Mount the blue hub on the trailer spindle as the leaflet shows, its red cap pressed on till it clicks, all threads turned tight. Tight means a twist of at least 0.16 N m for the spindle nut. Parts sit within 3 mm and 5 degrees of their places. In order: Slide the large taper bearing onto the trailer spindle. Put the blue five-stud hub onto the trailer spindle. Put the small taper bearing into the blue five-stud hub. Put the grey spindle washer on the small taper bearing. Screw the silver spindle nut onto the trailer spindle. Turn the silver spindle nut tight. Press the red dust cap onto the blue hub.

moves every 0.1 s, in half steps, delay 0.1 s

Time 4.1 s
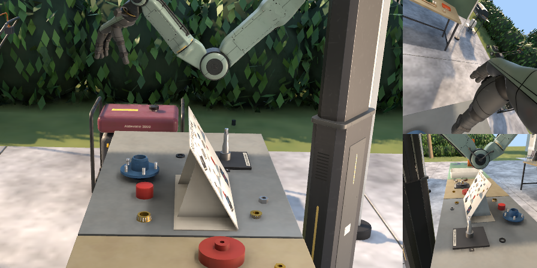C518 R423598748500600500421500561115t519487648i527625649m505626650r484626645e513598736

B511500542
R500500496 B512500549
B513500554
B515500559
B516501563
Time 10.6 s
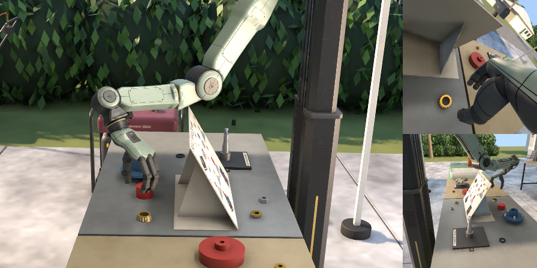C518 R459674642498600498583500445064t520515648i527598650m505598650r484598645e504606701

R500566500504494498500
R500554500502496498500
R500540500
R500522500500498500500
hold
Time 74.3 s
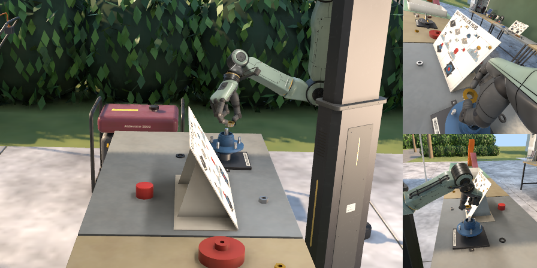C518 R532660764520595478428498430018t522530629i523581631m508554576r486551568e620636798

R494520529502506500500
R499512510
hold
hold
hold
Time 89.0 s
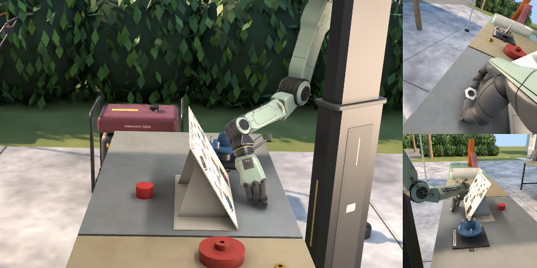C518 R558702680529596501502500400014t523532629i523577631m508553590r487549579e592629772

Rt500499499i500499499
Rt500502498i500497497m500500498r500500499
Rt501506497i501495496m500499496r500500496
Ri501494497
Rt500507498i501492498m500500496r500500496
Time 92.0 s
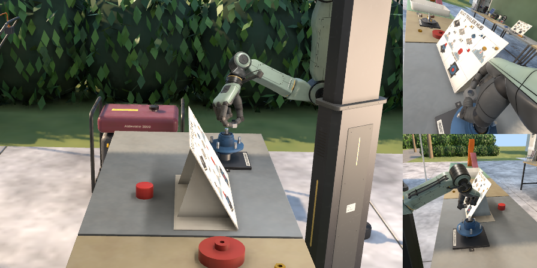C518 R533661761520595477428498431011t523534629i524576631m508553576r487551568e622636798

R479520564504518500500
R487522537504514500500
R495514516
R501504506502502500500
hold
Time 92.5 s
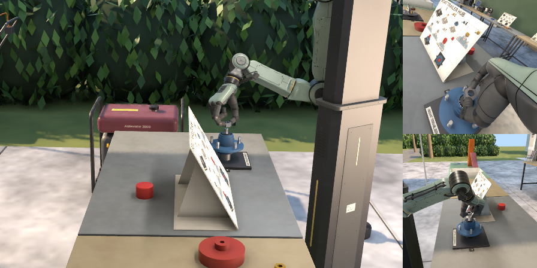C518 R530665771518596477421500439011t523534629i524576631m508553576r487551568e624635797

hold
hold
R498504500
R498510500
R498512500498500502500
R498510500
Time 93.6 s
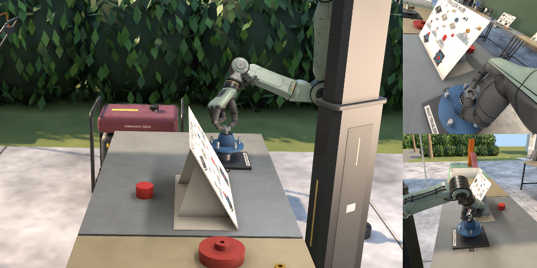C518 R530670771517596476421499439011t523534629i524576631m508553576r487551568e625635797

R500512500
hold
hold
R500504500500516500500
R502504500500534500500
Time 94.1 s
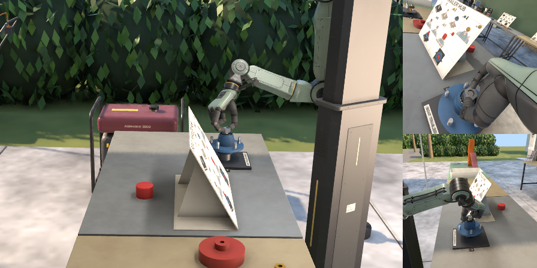C518 R530671771515596475418498443011t524534629i524576631m508553576r487551568e627635797

R502504500500540502500
R502504500500538500500
R502504500500538500500
R502504500500540500500
R502504500500540500500
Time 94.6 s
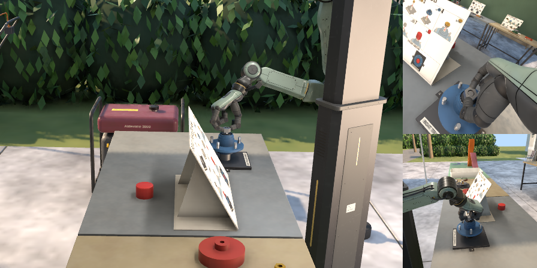C518 R530671771505596471403498476011t523534628i524576631m508553576r487551568e640633797

R502504500500536500500t500504499i501493497m500501500r500501500
R502502500500522500500t500501500i500498499m500501500
Rt500499500i500501500m500499500r500499500
R500500500m500499500r500499500
R500498500t500499500
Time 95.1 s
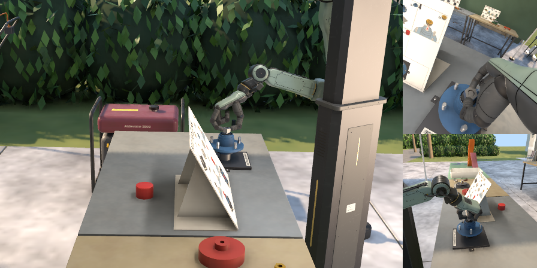C518 R530671771500596470400498493013t523533629i524578631m508553576r487551568e644632800

R500494500t500499500i500501500
R500488500502500500500t500496500i500503500
R500484500504500500500t500492499i499508499m500500504r500499503
R500484500508500501500t499490500i498510499m500500507r500499506
R500486500510498501500t497491506i498511502m500500507r500499506
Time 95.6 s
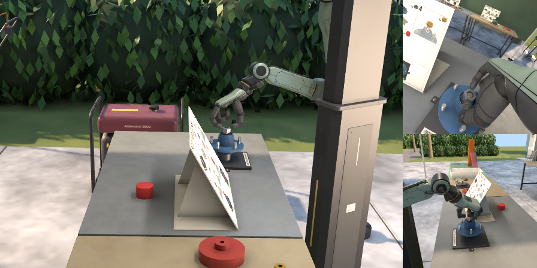C518 R530668771500597474400498493025t523525628i523585630m508553580r487550571e644632800

R500488500510498499500t495491512i497507506m500500507r500499507
R498490500510498501500t497491515i498510513m500500506r500499506
R500496500510498501500t499491513i498507515m500500505
R506498499508498499500t502492508i500510512r500500502
R510498499508498499500t502490504i500506505r500500501
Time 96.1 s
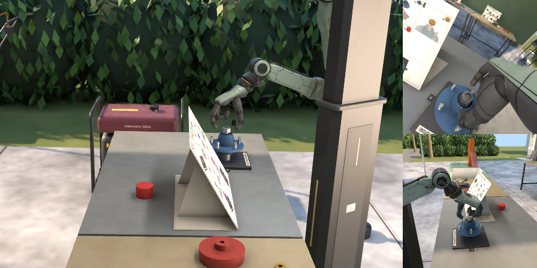C518 R530666771500599483400499491048t519510647i519601649m508553589r487548579e642632802

R510498499510498501500t503493501i500507501
R510498499510500501500t503497500i500504500
R512500499510500499500t500499500
R510500499510498499500t497500500
R510500499508498501500
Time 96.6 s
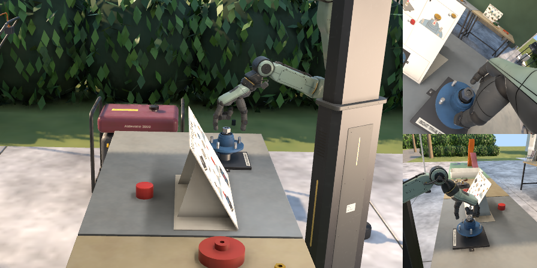C518 R533666771500600492400499490058t521504649i520608650m508553589r487548579e643632805

R510502499508498501500
R510504499510498499500
R512504501510498499500
R519502514
R529500530
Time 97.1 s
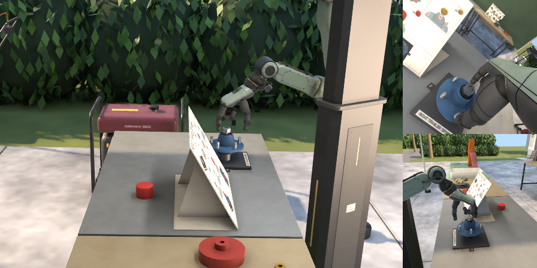C518 R537667773500600500401500489058t519504649i520608650m508553589r487548579e646631807

R534500525
R535502513
R532502499i501496501
R527502488i502493501
R520502474
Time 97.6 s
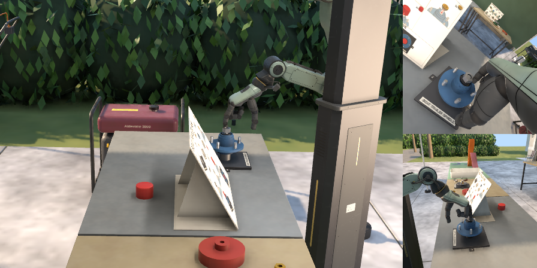C518 R545667776500600500401500490059t519504649i516612649m508553589r487548579e655628810

R513502465i504493502
R500502458i504498501
R487502461i503504501
R478502474i502508500
R473500488i501510499
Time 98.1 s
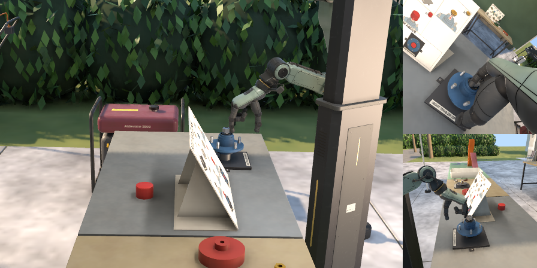C518 R545667768500600500401500489053t519504649i522599651m508553589r487548579e649629814

R472500506i499512499
R475500518i499511498
R484500527i498509499
R491500535i497504499
R503500534i497498500
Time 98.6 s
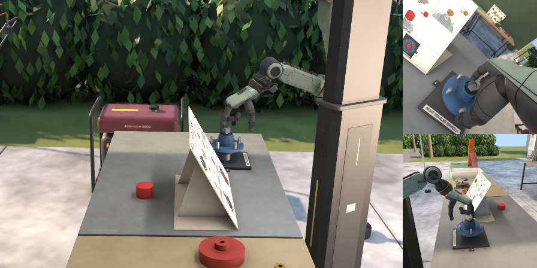C518 R540667772500600500401500488062t519504649i523617649m508553589r487548579e648630809

R514500527i496494500
R523500516i496491501
R526502504i497489501
R525502488i499488501
R522502476i502488502
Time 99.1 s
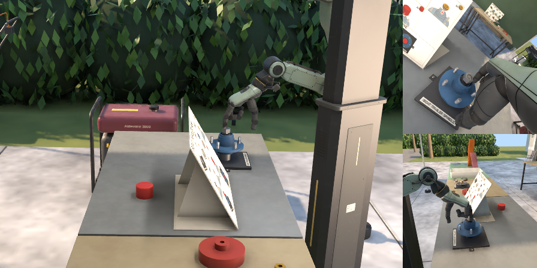C518 R545667776500600500401500490060t519504649i516613648m508553589r487548579e654628810

R513502465i502489502
R504502453i503490502
R491502449i503496501
R479502464i502504500
R473502488i502508500
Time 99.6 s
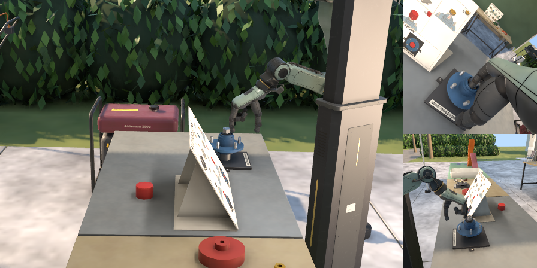C518 R545667768500600500401500490052t519504649i520597651m508553589r487548579e649629814

R472502506i501510499
R478500520i499513499
R482500528i498513499
R486502523i494513498
R492502519i492507498
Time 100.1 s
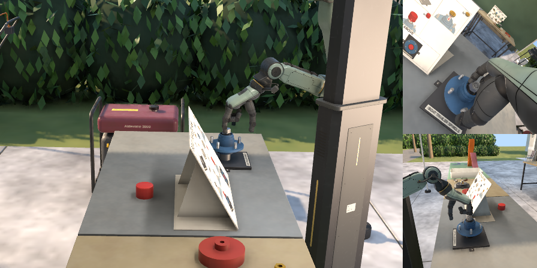C518 R540667770500600500401500487060t519504649i523614650m508553589r487548579e648630809

Ri494499499
Ri496495500
R502500498i498493501
Ri499492501
Ri500490502
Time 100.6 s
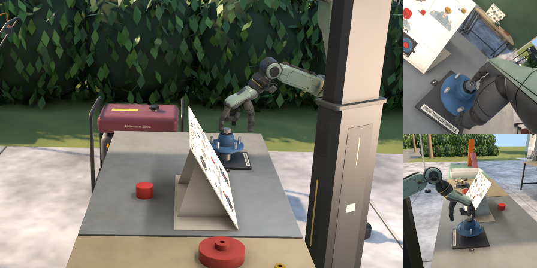C518 R540667772500600500401500489061t519504649i517616648m508553589r487548579e648630809

R503500506i501489502
R505500516i502489502
R512500521i502488501
R518502521i502487501
R523502512i503487501
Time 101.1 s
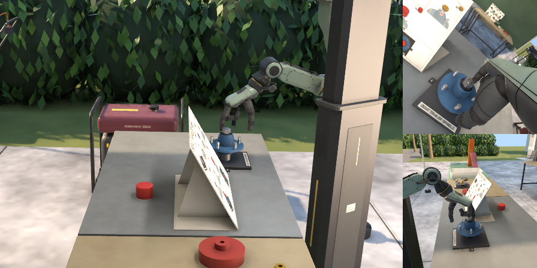C518 R541667776500600500401500489059t519504649i517611649m508553589r487548579e651629808

R526500502i504488501
R525500490
R520502478i504495501
R512502471i503500501
R501502470i502504501
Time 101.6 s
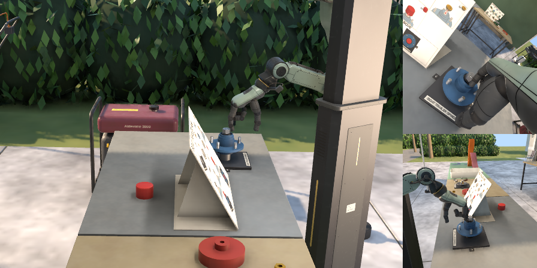C518 R547667773500600500401500489052t519504649i521597650m508553589r487548579e654627813

R493502470i501507500
R486500475i500509500
R480500482i499511500
R475500492i498512499
R472500504i498512499
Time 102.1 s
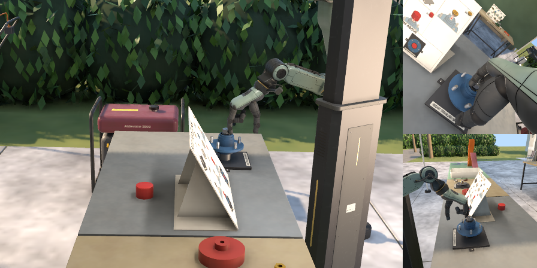C518 R544668768500600500401500488055t519504649i522603651m508553589r487548579e648630813

R475500518i497511498
R482500528i497509498
R493502533
R503502530i496497500
R512500525i496494500
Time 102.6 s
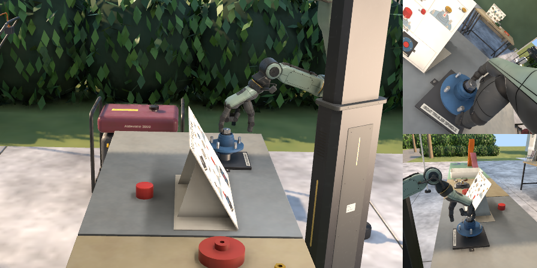C518 R540668774500600499401500488062t519504649i520618648m508553589r487548579e649630808

R518500517i497491501
R521500508i500490501
R520500502i502490502
Ri502489502
Ri503491502
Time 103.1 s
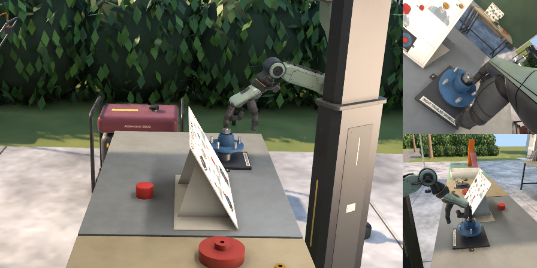C518 R544668777500600500401500489058t519504649i517609649m508553589r487548579e655628809

Ri503494501
Ri503496500
Ri503499500
Ri503501500
R502502496i503502500
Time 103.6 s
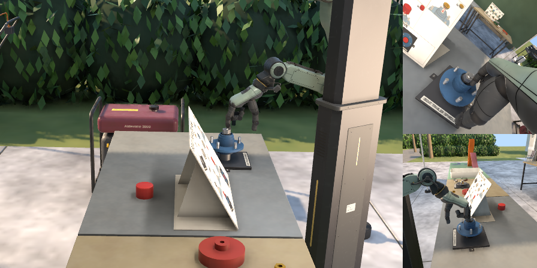C518 R544668777500600500401500489055t519504649i519603650m508553589r487548579e655628810

R505502490i503503500
R510502481i503503501
R512502471i503504501
R505500465i503506500
R493500466i503509500
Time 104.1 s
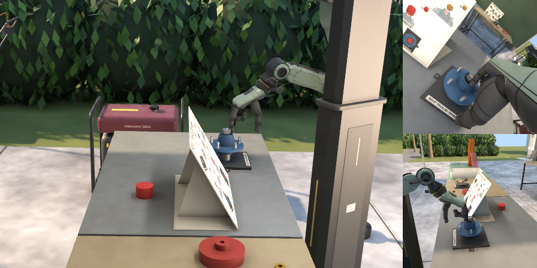C518 R547668773500600500401500490054t519504649i521601651m508553589r487548579e654627814

R485500469i502511499
R478502480i500512499
R473500490i498510499
R477496490t500503500i497499499
R482490479t500507500i496492495
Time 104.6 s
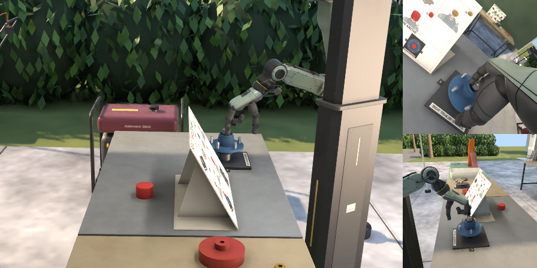C518 R543668767500600500401500488056t519504649i522607650m508553589r487548579e647630813

R488482479500498500500t500508496i498489491
R495474488500494500500t500510489i500490487
R496478498500486500500t501510484i502492485
R492490505500476500500i502492490
R489500507500470500500t502506491i501496495
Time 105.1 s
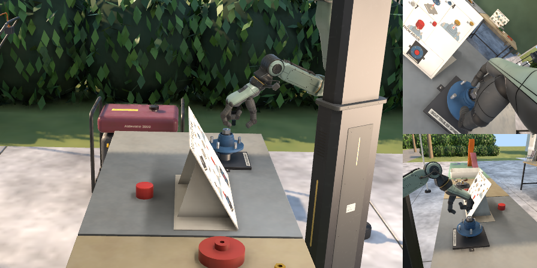C518 R540663765500600500403500477032t521520634i522589632m508553589r487548579e644631810

R488502505500468500500t502506495i501496499
R488500505500466500500t501504497i500497500
R488500505500466500500t500502499i500497500
R488500505500466500500t500501500
R489500507500466500500t500502500
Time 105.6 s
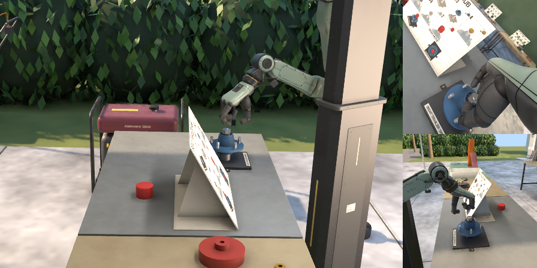C518 R537663766500600500415500447024t522526629i522585631m508553589r487548579e640633803

R487500507498466500500t500502499i500498499
R487500507500466500500t500502500i500500499
R489500507500468498500
R488500505500468498500i500501500
R488500505500466500500
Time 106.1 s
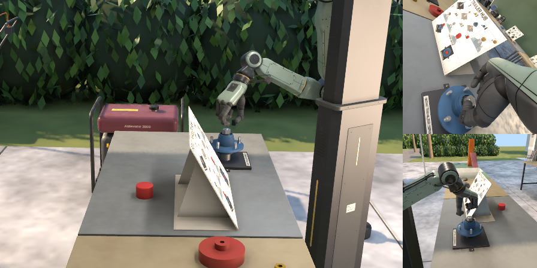C518 R534663768500600500436500423021t522528629i523584630m508553589r487548579e630635798

R488500505500466500500
R489500507500466498500
R489502507500466498500
R488502505500468500500
R490500505500470500500
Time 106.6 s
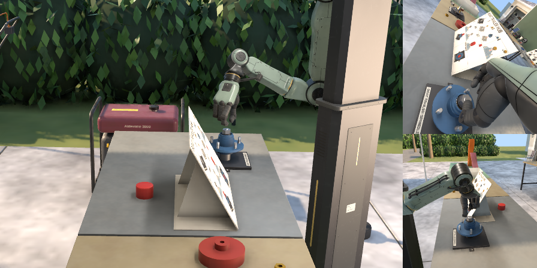C518 R531664770499600499465499406021t522528629i523584630m508553589r487548579e618636798

R492504505502476498500
R494512503502484498500
R498512500500492500500
hold
hold
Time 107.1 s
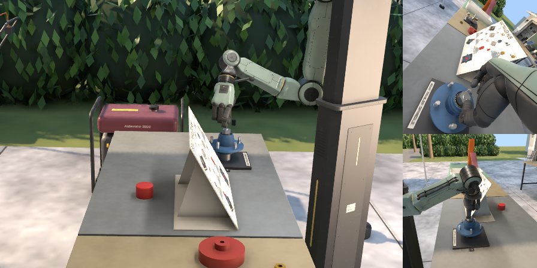C518 R529665770500600500478500403021t522528629i523584630m508553589r487548579e613636798

R500500500500502500500
R500502500500508500500
R500504500500514500500
R500506502500524500500
R500506502500532500500
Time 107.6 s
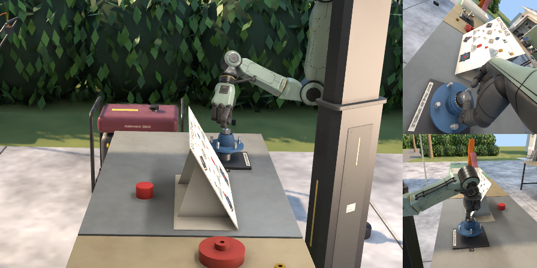C518 R529666771500600500467500406021t522528629i523584630m508553589r487548579e616636798

R500508502500536500500
R502510502500536500500
R500508500500536502500
R500508500500536502500
R502508502500534502500
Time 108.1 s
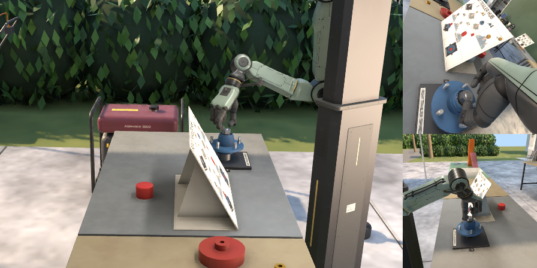C518 R529669771500600500437500423021t522528629i523584630m508553589r487548579e627635798

R502508502500530500500
R500516500500520500500
R500524500502510502500
R500516500
R500504500500500500500
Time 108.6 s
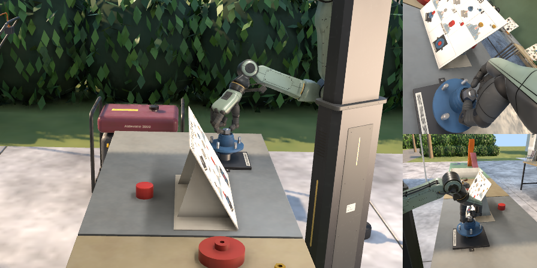C518 R529673771500600500425500434021t522528629i523584630m508553589r487548579e633634799

hold
Rt500502500i500499501
Rt500505500i500496501
Ri500495500
Ri501495500
Rt500498500i501495500
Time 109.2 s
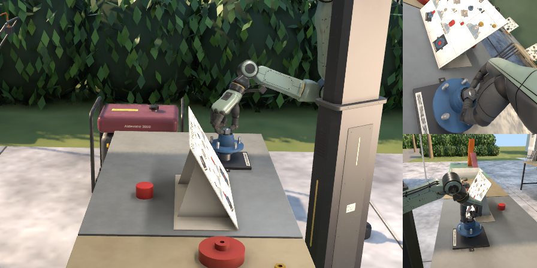C518 R529673771500600500425500434015t522532629i523580631m508553589r487548579e633634799

Rt500497500i501495500
Ri500495500
Rt500503498i500497498
Rt501511496i501491495m500500497r500501497
Rt502516494i503486492m500500496r500500496
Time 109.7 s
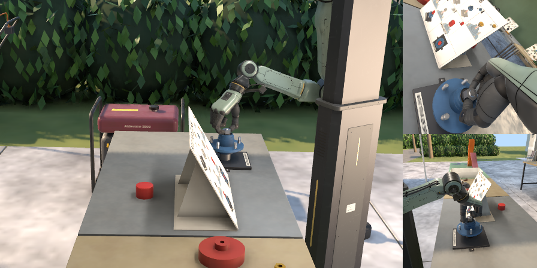C518 R529673771500600500425500434013t522532628i524576631m508553589r487548579e632635799

R502500502500504500500t502516494i503485492
R500500502500522500500t502517494i504483492m500500496r500500497
R502500500500542500500m500500496r500500497
R502500500500552502500i502482491m500500496r500500497
R504502500500552500500m500500496r500501497
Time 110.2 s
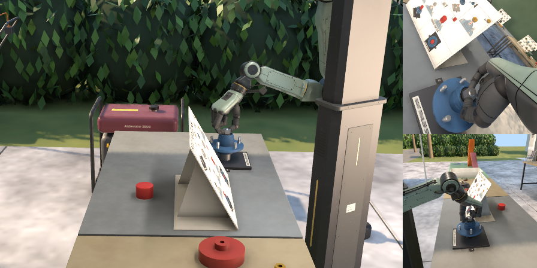C518 R529673771500600500412500452011t522534629i527576631m508553582r487549573e638633801

R502500500500552500500m500500496r500501497
R502502502500552500500
R502502502500552500500m500501497r500501497
R502500500502552500500
R502500500502554502500
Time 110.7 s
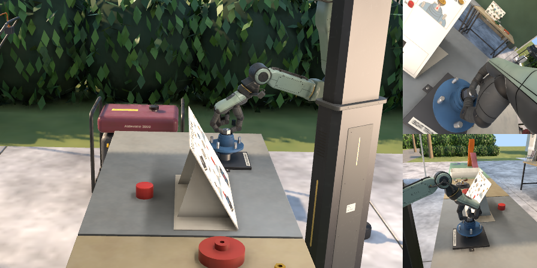C518 R530673771501600500400501500011t522534629i523576631m508554577r487550569e638633806

R502500502500556502500m500500499r500501499
R502500502500558500500
R502500502500550498500
R502500502500540498500
R502500502500534498500
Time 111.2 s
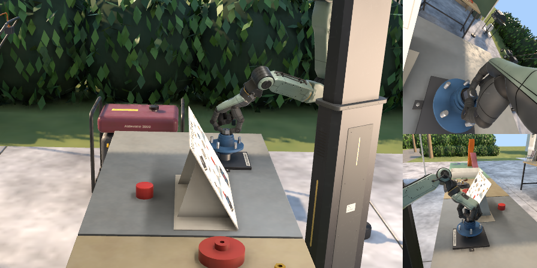C518 R530673771499600500412500547011t520535629i523576631m508554576r487551568e630635806

R504500502500532498500
R502502502500520498500
R502502502502508498500
Rt508516492
hold
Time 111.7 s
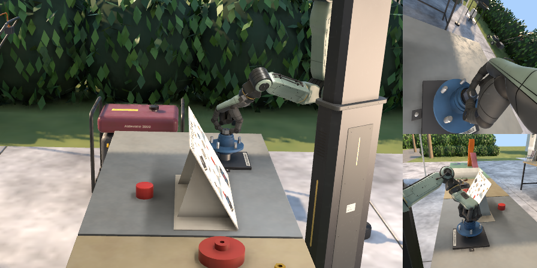C518 R530673771499600500421499562012t517534629i524577632m508554576r487551568e626635804

Rt507513494i503485492
Rt503505498i501494497
R502500502t499500500i499500500
Rt499499500i499501500
R500496500
R500490500498494500500t500498500i500501500
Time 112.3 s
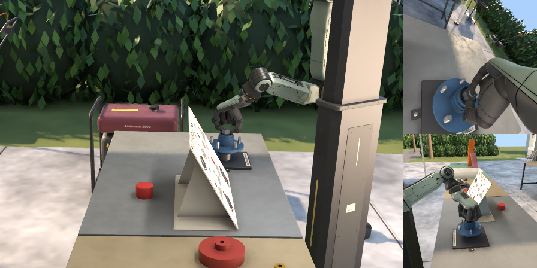C518 R530672771500600501422500562014t517533629i523578632m508554576r487551568e626635804

R500482500498486500500t500497501i500503500
R500472500500478500500t501493500i499508499m500499503r500499503
R500464500500470500500t503493501i499508499m500499507r500499506
R500462500500466500500t504497499i499505499m500500507r500499506
R500466500500466500500i500501499m500500507r500499507
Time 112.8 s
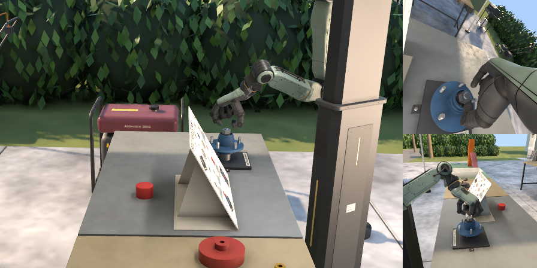C518 R530664771500600500410500543025t520526630i522587631m508553582r487550573e629635805

R500470500500468500500t502501499m500500507r500499506
R500476500500468500500r500499505
R500482500500476500500
R500488500500484500500m500500501
hold
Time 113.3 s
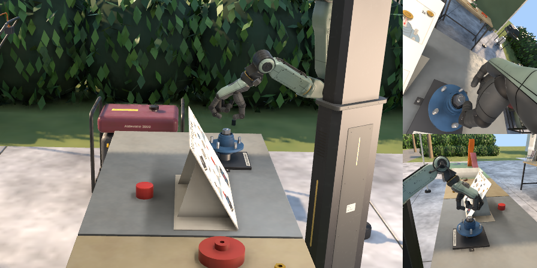C518 R530658771500600501402500518024t522526629i523586630m508553589r487549580e632634805

hold
R500500500
Rt501498503i500502505m500500504
Rt501489514i501515516m499504524
Rt501477519i503529519m498529549
Rt498467514i506531512m498557552
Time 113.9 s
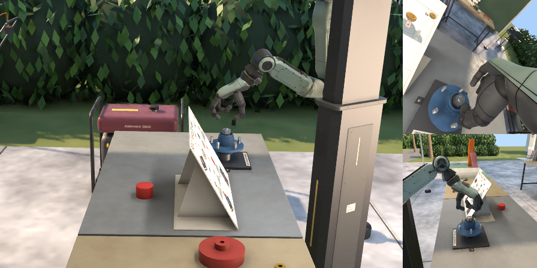C518 R530658771500600500402500518048t523515643i523604647m507558618r487549580e632634805

Rt498474505i507521502m500565532
Rt498486499m502536510
Rt499494498m502520500
Ri501500500
hold
